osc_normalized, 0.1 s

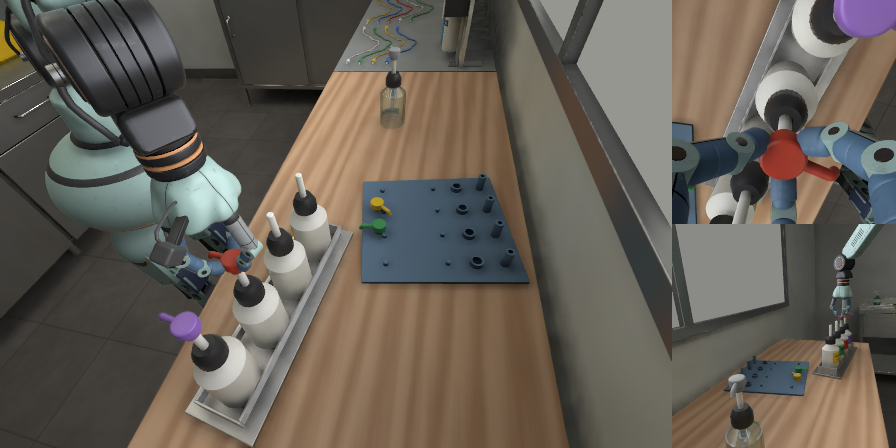R 415 -294 224, 4 -4 -100, -97 22 -5, 22, tips 0 -19 145, 16 9 145, -18 10 145. Base. Camera 642 -504 556, -23 64 -73, 97 23 -10

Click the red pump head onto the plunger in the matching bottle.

[-0.001, 0.000, 0.021, 0.000, 0.000, 0.000, 0.90, 0.000, 0.000, 0.000, 0.000, 0.000, 0.000, 0.000, 0.000, 0.000, 0.000, 0.000, 0.000]
